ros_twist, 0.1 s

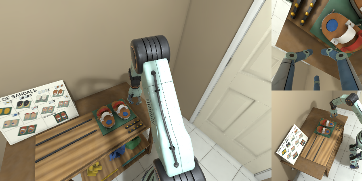R 379 -323 120, 0 0 -100, 98 -22 0, 74, tips 0 -21 146, 19 11 146, -80 46 140. Base. Camera 23 142 737, 46 -61 -65, -80 -60 0

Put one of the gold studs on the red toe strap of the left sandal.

twist: {linear: {x: -0.067, y: 0.059, z: -0.007}, angular: {x: 0.05, y: 0.03, z: -0.70}}
gripper: {position: 0.079}
thumb: {thumb_x: 0.000, thumb_y: 0.000, thumb_z: 0.000}
index: {index_x: 0.000, index_y: 0.000, index_z: 0.000}
middle: {middle_x: -0.017, middle_y: 0.008, middle_z: -0.006}
cmd_vel: {linear: {x: 0.000, y: 0.000}, angular: {z: 0.00}}
